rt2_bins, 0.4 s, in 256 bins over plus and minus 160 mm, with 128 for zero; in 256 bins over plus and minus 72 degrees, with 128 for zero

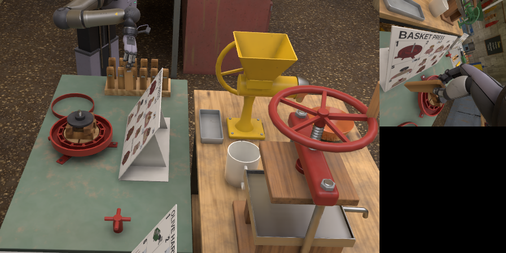R 394 -425 291, -19 -16 -97, 68 -73 -1, 9, tips 12 28 105, 21 49 106, 5 51 105, -8 34 54. Base. Camera 1346 -1772 1225, -34 72 -60, 88 47 6

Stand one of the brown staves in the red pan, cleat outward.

0 132 41 121 128 128 137 255 128 128 128 128 128 128 128 128 128 128 128 128 128 128 128
